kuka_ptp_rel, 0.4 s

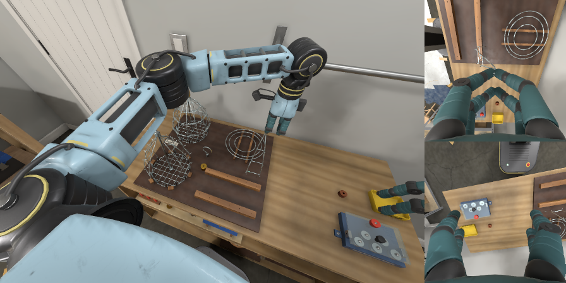R joints 110 71 -90 121 105 -103 -39, 387 -275 348, 0 0 -100, 0 100 0, 112, tips 19 -66 131, 19 66 131, -19 66 131, -19 -66 131. L joints 97 16 -89 73 -85 95 69, 529 42 297, 0 0 -100, 98 19 0, 0, tips 19 5 130, 19 -8 131, -19 -5 130, -19 5 130. Torso joints 768. Base. Head 30 50. Camera 121 36 664, 55 32 -77, 50 -87 0

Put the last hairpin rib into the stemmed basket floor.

R: PTP_REL {A1 -0.04, A2 0.04, A3 -0.03, A4 0.00, A5 -0.05, A6 0.04, A7 -0.06}
L: PTP_REL {A1 1.85, A2 15.06, A3 0.11, A4 17.59, A5 2.46, A6 0.62, A7 8.22}
L: SET_thumb({thumb_x 0.0, thumb_y 0.7, thumb_z 0.9})
L: SET_index({index_x 0.0, index_y 0.5, index_z -1.5})
